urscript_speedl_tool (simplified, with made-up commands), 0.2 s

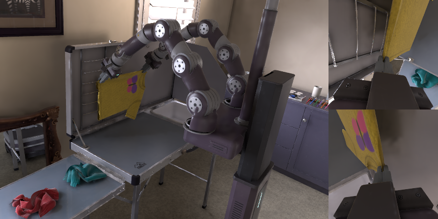R -74 451 1707, -52 77 37, -63 -64 45, 4. L -271 449 1427, -52 77 36, 63 64 -44, 4. Base. Camera 1580, 4 37 93, 99 -11 0

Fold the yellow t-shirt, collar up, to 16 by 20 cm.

right: speedl(in_tool([0.000, 0.000, 0.000, 0.00, 0.00, 0.00]), a=5)
right: rq_move(253)
left: speedl(in_tool([0.000, 0.000, 0.000, 0.00, 0.00, 0.00]), a=5)
left: rq_move(237)
set_base([0.000, 0.000, 0.00])
